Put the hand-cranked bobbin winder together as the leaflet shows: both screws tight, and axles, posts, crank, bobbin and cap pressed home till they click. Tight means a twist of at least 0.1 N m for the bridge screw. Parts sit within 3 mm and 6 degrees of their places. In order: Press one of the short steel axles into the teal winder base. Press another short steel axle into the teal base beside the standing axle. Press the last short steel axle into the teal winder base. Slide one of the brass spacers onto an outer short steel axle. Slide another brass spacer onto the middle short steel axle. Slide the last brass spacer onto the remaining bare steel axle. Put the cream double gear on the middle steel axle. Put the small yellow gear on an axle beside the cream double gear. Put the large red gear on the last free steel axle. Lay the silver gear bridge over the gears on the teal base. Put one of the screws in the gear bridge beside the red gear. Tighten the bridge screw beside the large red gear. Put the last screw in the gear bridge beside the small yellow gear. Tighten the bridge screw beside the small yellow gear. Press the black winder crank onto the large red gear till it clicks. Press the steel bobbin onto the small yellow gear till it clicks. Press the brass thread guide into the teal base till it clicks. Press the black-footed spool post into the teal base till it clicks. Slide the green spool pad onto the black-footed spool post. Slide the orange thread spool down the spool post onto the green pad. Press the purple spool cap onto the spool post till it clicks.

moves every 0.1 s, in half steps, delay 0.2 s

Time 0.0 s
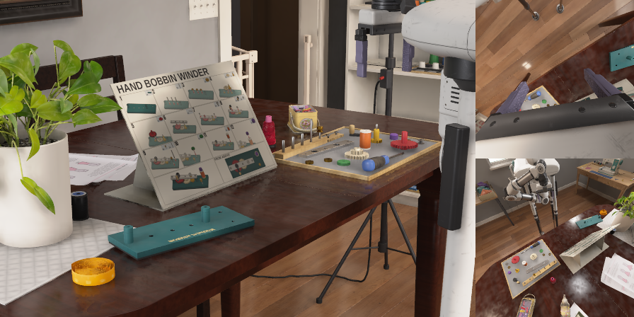C515 R578568654500600500414500449110e654554669

hold
R500502500
Re504494499
Re508488502
Re509484504
Re509484506
Re509484506
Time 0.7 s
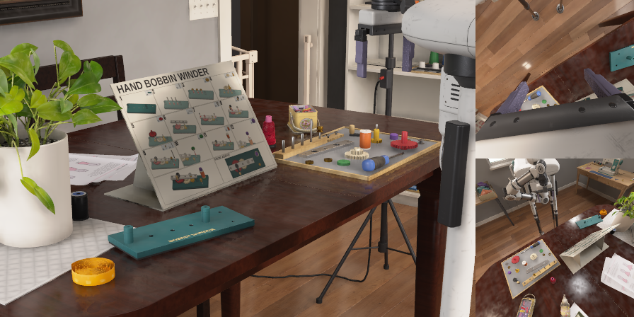C515 R578569654501600500414500449110e655552669

R500500500e507484505
Re505486503
R500498500e504490503
hold
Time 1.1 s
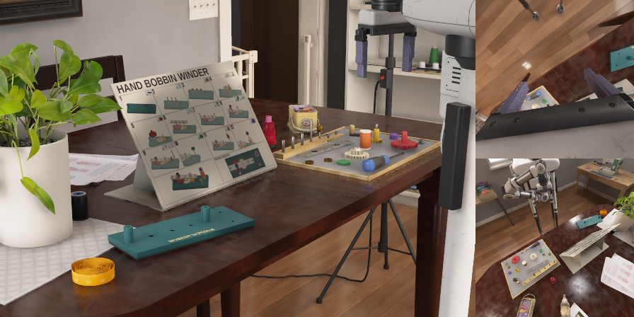C515 R577569654500600500414500448110e657548670

hold
hold
hold
hold
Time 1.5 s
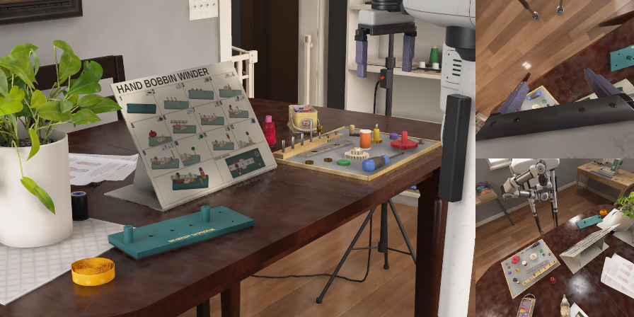C515 R577569654500600500414500449110e657548671

B506498497
B518495492
B532491486
B543488481
B552485477
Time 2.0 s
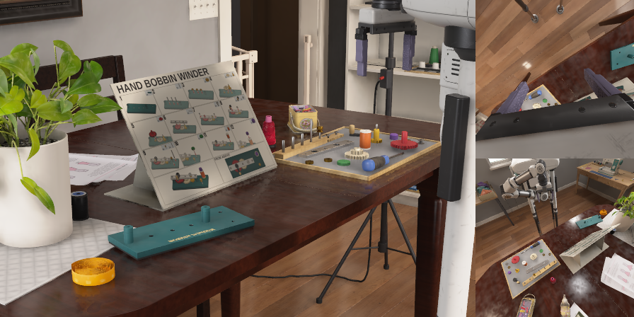C515 R578568659500600500413500450110e658548677

B557484475
B559483474
B558483474
B553484476
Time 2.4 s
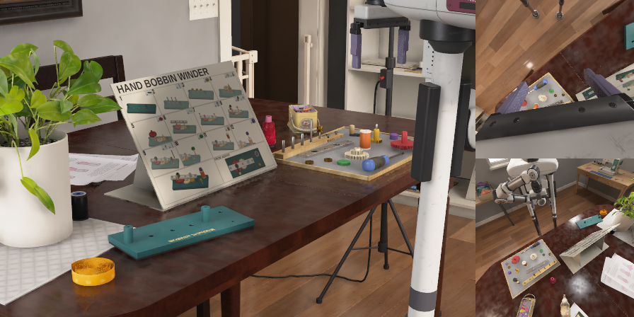C515 R580568687500600500410500456110e661548700

B545487480
B534491485
B522494490
hold
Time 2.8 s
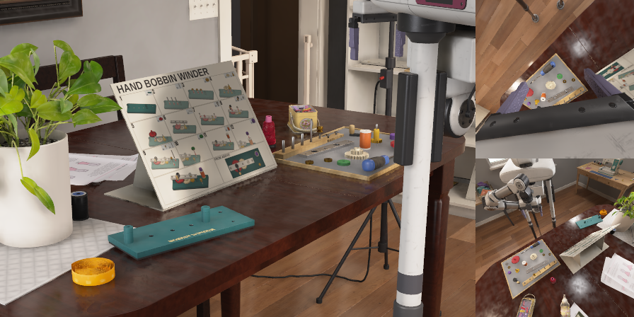C515 R583569713500600500407500462110e665548719

hold
R501498496
hold
hold
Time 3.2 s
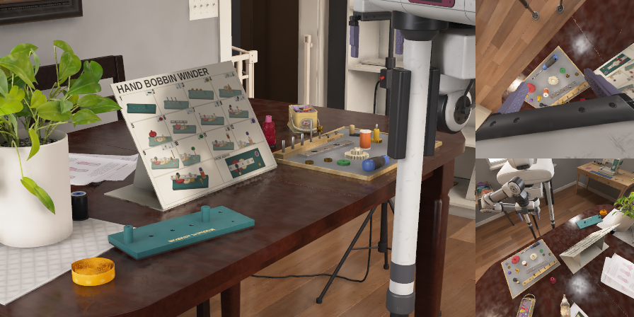C515 R584568717500600500407500463110e665548720

hold
hold
R500502520
R500508543e498510508
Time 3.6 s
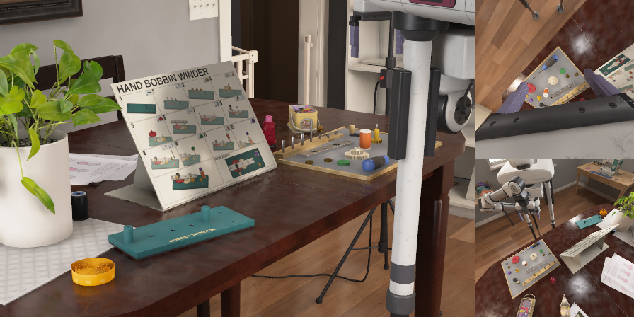C515 R584568717500600500407500463110e665548720

R498512563e503496495
R497510577e501492494
R497510585e494504509
R496514589502498500500e487516522
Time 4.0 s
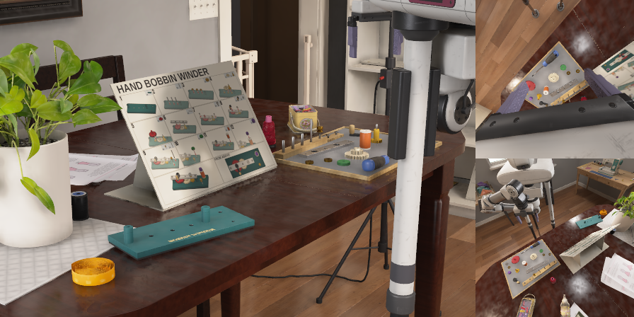C515 R584570727501600499407500463110e665548721

R497514585e485518524
R497512575e488500510
R498508559e493482495
R500504543e495484495
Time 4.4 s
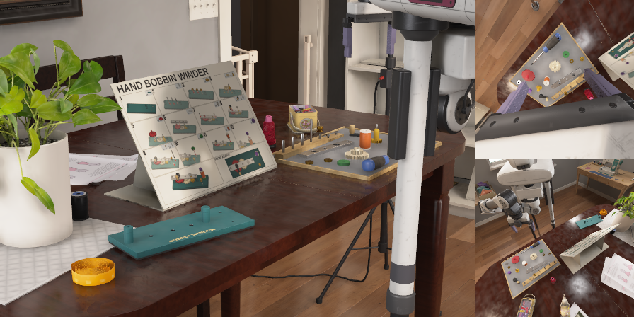C515 R583573745500600499407500463110e663550725

R500502522e498494500
hold
hold
R500500500
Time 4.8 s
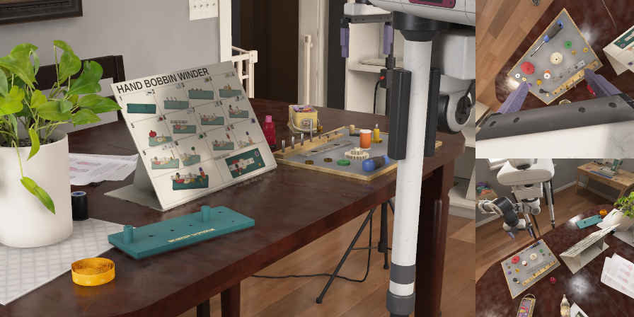C515 R583574753500600500407500463110e662548724

R498502502500500500460
R486518509500500500460
R470536518500500500460
R456554528
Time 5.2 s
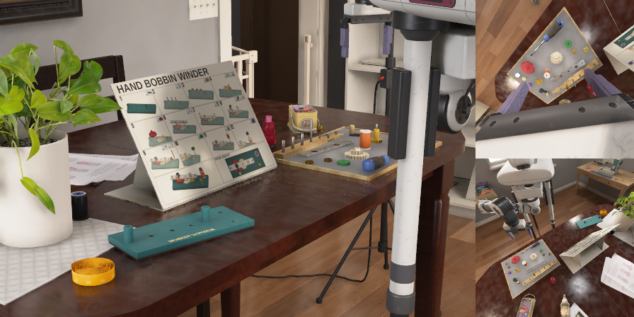C515 R583574753500600500407500463110e661549725

R446564534500502502460
R440572535502502502460
R438574536502500500460
R437574538500500500460
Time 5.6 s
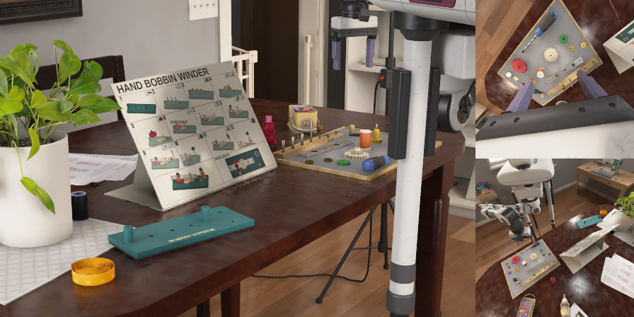C515 R573587759500600499407500463071e654554733

R437576538500500500469
R438576536
R440574537502502502500e449528531
R442572537
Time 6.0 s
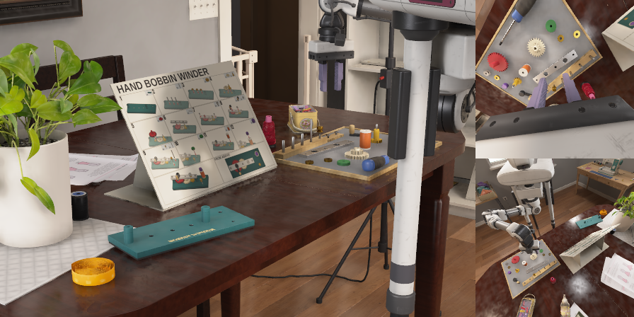C515 R560603768501600499407500463022e642560742

R447566532
R461556523
R477542514
R490522508
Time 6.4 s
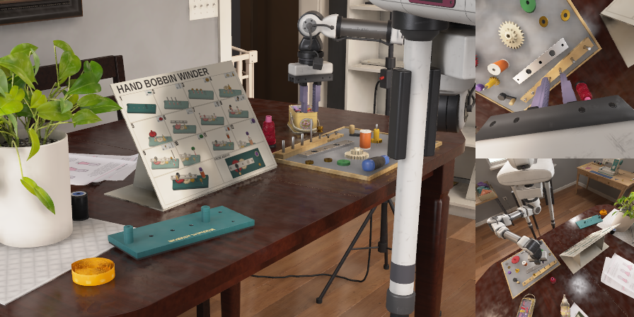C515 R548618775500600500407500464022e632566747

hold
R500500500
hold
hold
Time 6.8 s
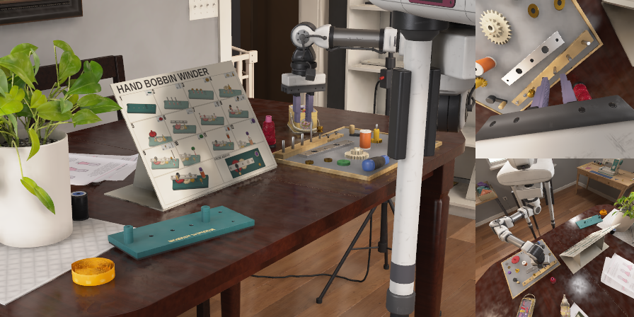C515 R546622776500600500407500464022e631568747

R500500500
R500510500
R500528502
R500540502
R498542502
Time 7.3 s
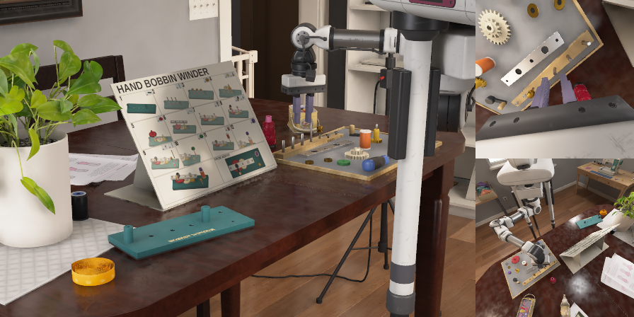C515 R546625776500600500407500464022e631569748

R498538500
R500534500
R500524500
R500512500
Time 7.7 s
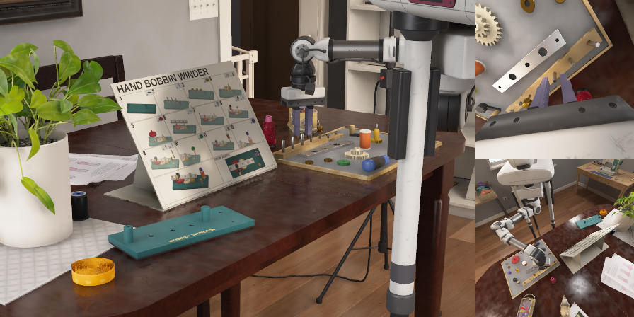C515 R545633776500600500407500464022e631573748

hold
hold
R500500500500500498478
hold
R500500500500500500500
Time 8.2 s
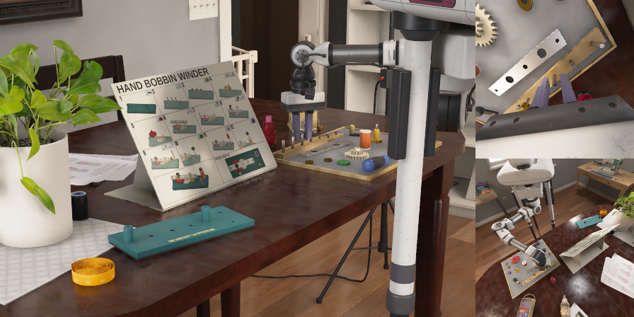C515 R545635776500600500407500464022e631574749

hold
hold
hold
hold
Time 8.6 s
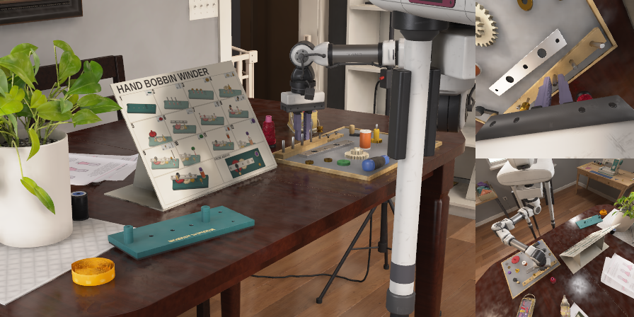C515 R545635776500600500407500464007e631574749

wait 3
R500474500
R500446498
R495426485
R488418469
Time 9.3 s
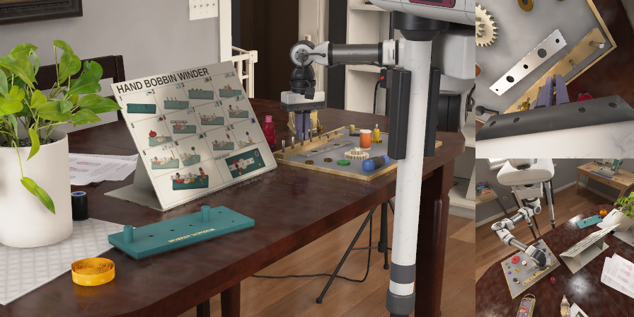C515 R545631776500600500407500464007e631571748

R475434440500498500500
R466458416500496500500
R462472403500496500500
R460474402498496500500
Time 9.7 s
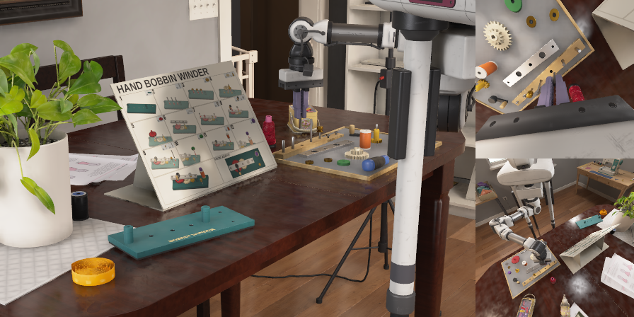C515 R542616767500600501407500463007e629563747

R458474402498496500500
R458474404
R456480404498496500500
R454486403
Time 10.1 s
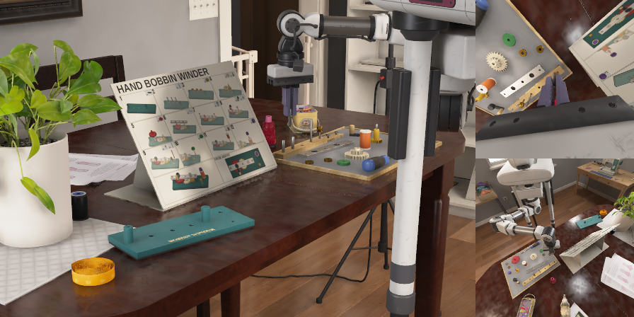C515 R534611748500600501408500461007e624560747

R454494403500496500500
R455498401500496502500e433498501
R452500403500496502500e424514503
R452500403498496500500e419508498
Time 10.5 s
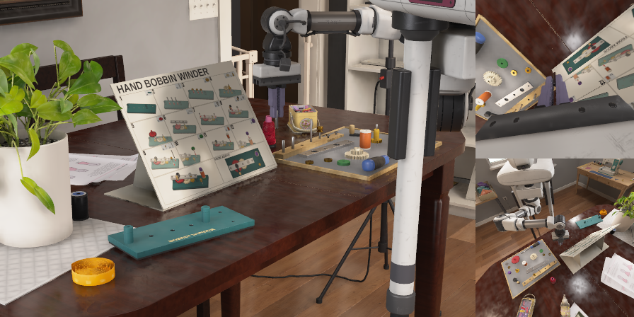C515 R523608725500600501409501458007e608555746

R452500403498496500500
R450500402
R450500404500496500500
R450500404e405516477
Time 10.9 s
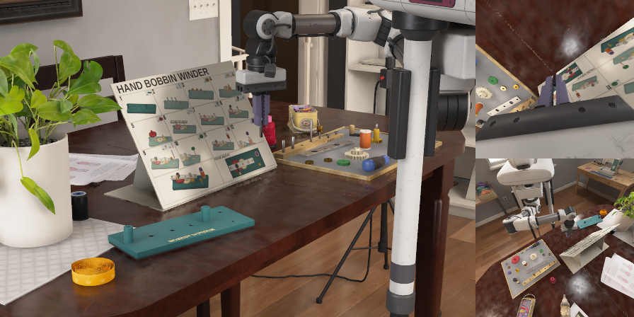C515 R513608704500600500410500456007e590555744

R450500404500496502500e404524473
R449500406500496502500
R450500404
R448500404500496500500
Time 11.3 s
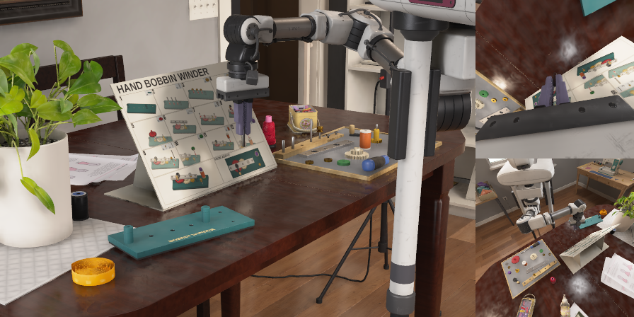C515 R502608683500600501412500453007e569556737

R447504406
R447508406498496502500
R447512406498496502500
R449518408500496502500
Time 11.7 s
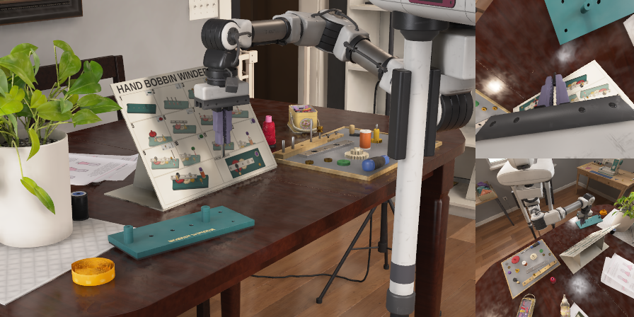C515 R490609662501600501413501451007e551556724

R449522408500496502500
R447522408
R447522410500496500500
R447522410
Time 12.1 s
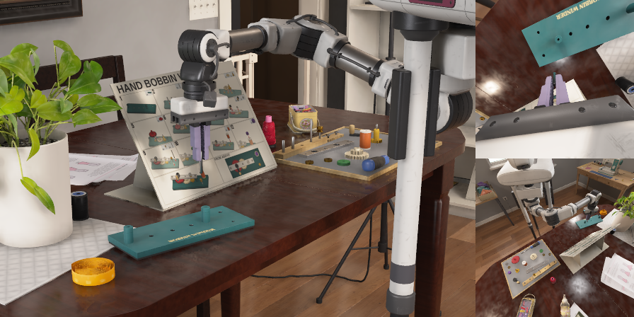C515 R479613642500600500414500449007e536558708

R445522407500496502500
R447524410500496502500
R451528419500496502500
R457536430
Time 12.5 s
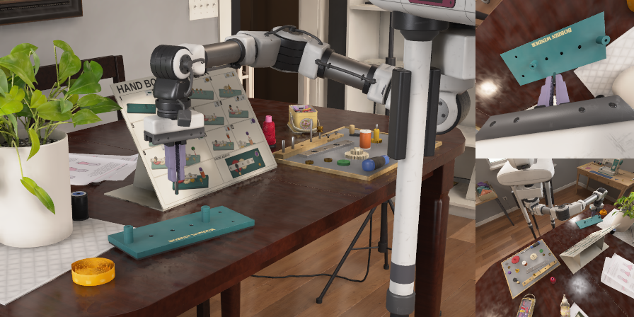C515 R467617622501600500415501447007e525563687

R472542456
R487544481
R495526497
R498510502
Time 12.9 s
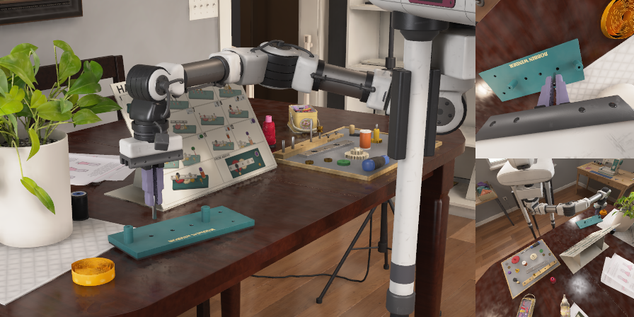C515 R460625610500600501416501445007e521569675

hold
hold
hold
R500504502
R497508504502498502500
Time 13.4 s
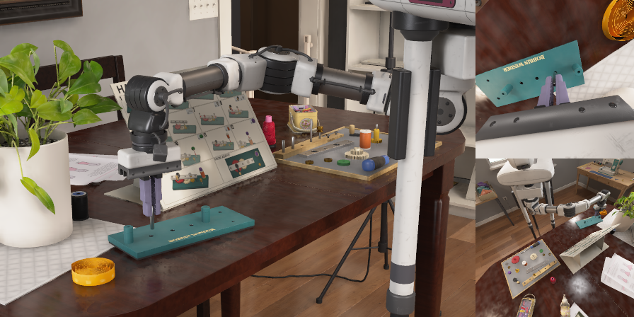C515 R460628610500600500416500445007e521569675

R497510505
R497510504
R500512502
R500512500
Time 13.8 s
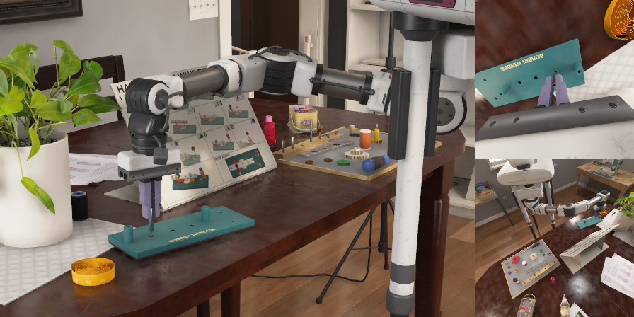C515 R459630610499600501417500445007e521570676

R500510502502502502500
R500510500
R500512500500500500500
R500510500
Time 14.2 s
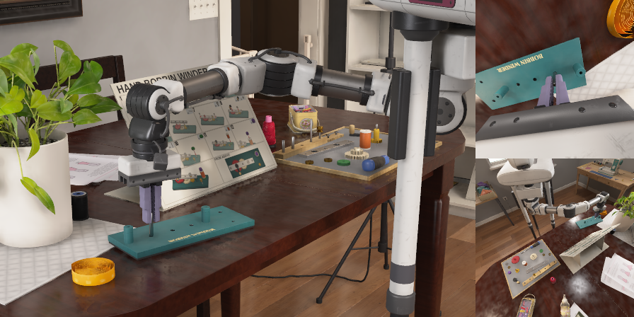C515 R459632611498600502416499445007e521571676

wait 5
R500500498
hold
hold
R500508498
R500514498
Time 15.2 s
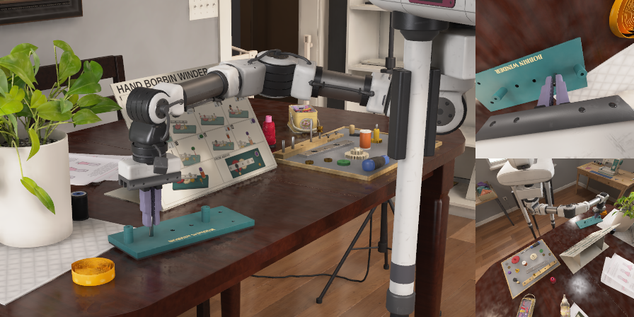C515 R459633611498600502416500445007e521572676

R500520498
R500518500
R500520500
hold
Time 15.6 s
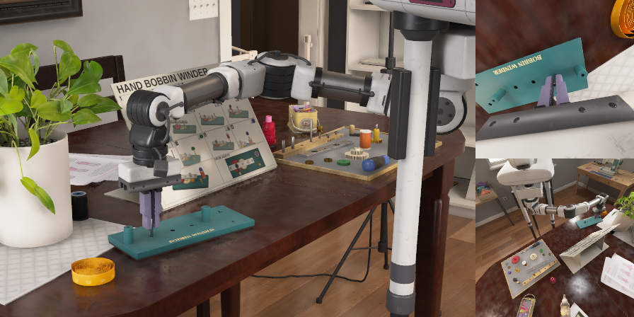C515 R459635610498600502416499445007e521573676

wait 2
R500508500
R500502500500500500511
R500500500
hold
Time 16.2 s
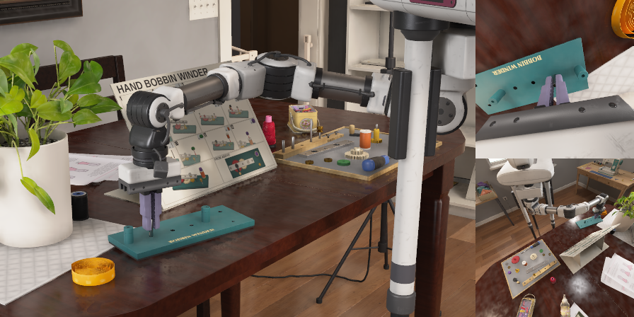C515 R459635610498600502416499445007e521573676

hold
hold
hold
hold
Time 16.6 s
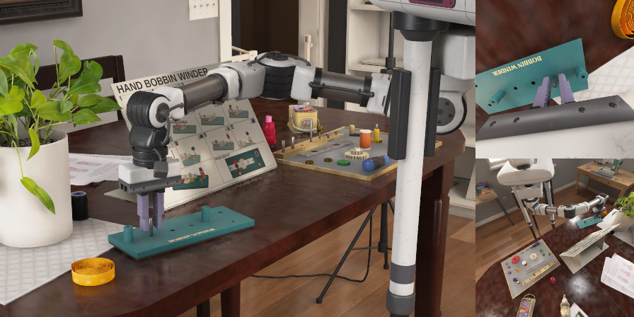C515 R459635610498600502416499445018e521573676

R502474502
R505450507500500500504
R522446533500504500500
R539456561500508500500
R551470582500510498500
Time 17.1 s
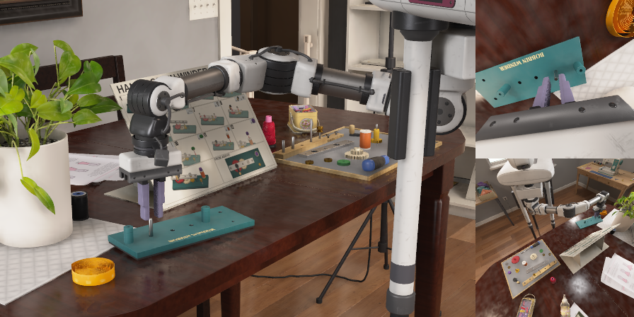C515 R461627613498600502416499446018e522568680

R556478589498512498500
R557482591498512498500
R557482593500512498500
R557484593500512498500
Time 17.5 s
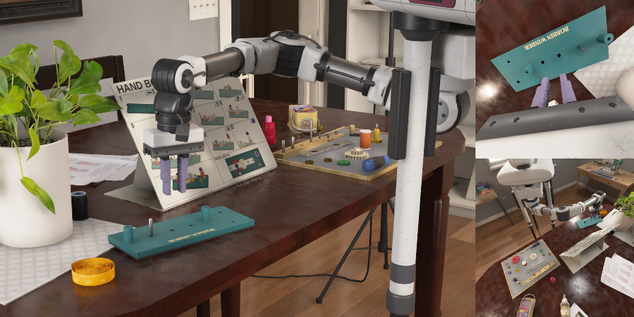C515 R472622631498600501412499453022e531562700

R557484593500512498500
R559484593500512498500
R557484593500510500500
R557486593500510500500
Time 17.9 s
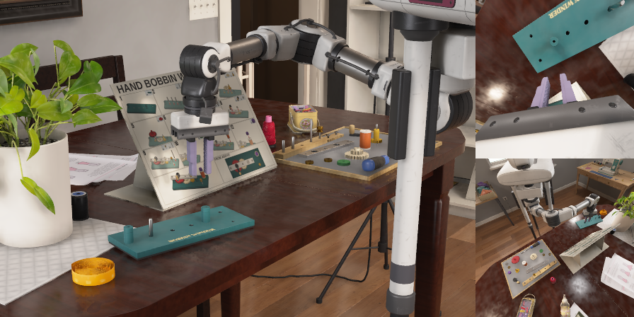C515 R485618651499600501408499461022e544559718

R557490593500512498500
R556496595500512498500
R554500597500512498500
R555500595500512498500
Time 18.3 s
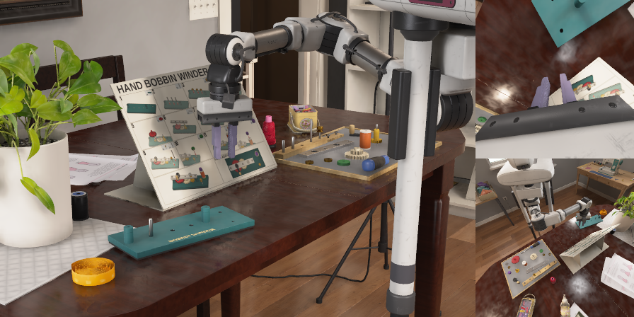C515 R497616671498600501405499469022e562557733

R555500595500512498500
R552500596500512498500
R550500596500512500500
R550502596500512500500e593504525
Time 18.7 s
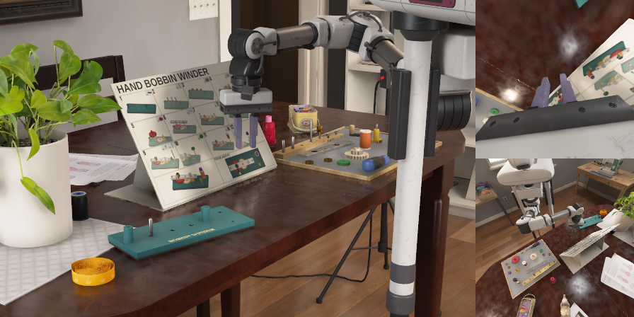C515 R509616692499600501403500477022e582558743

R550500598500512498500
R548500597500510498500
R546500597500510500500
R544500598500512500500
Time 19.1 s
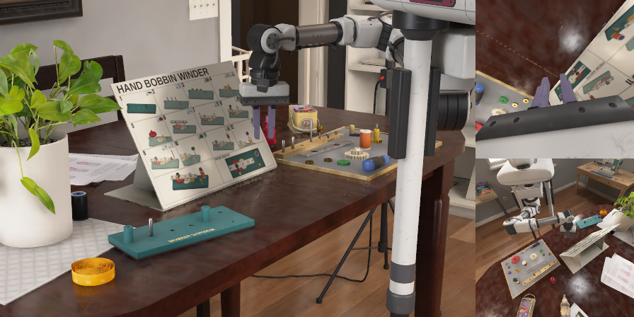C515 R519616713500600501401500485022e602560748

R543500600500512498500
R541504600500512498500
R539508602500512500500
R535514601500512500500
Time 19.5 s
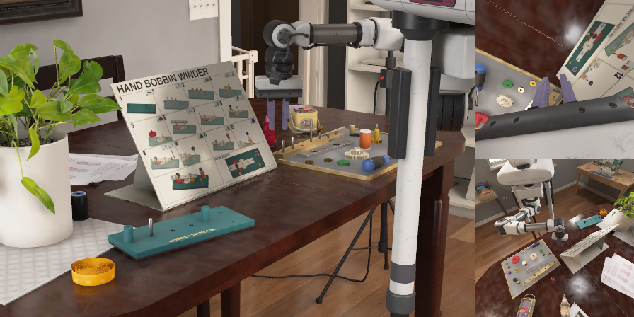C515 R529616734500600500400500494022e617563749

R533520600500510500500
R527522597500510500500
R523520590502510500500
R516516571502508498500
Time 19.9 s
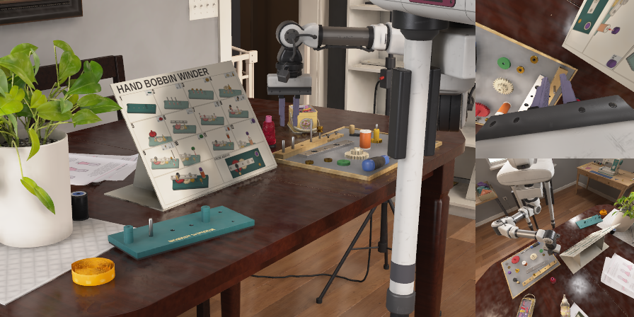C515 R536620756500600499400500502022e626567749

R510510551500506498500
R505506527
hold
hold
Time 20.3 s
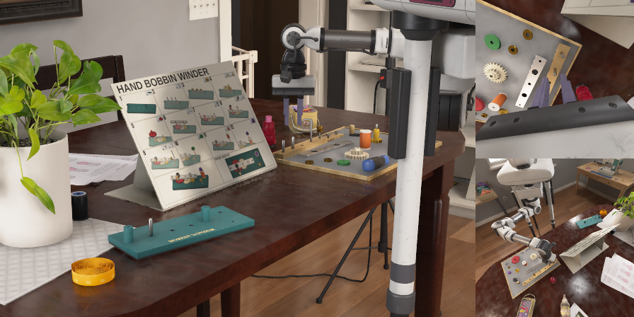C515 R539622767500600499400501507022e626569749

hold
hold
R500518500
R500536500
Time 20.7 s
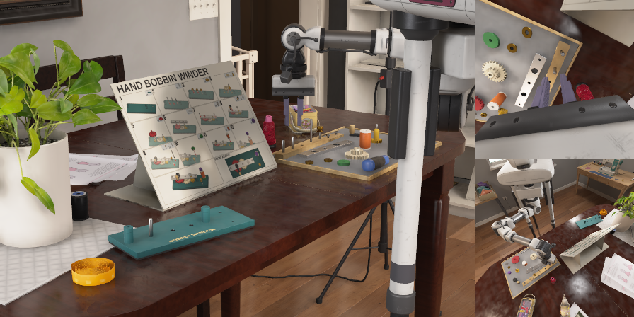C515 R539622767500600500400500507022e626569749

R500542502
R502540500
R500536500502500502500
R500532500
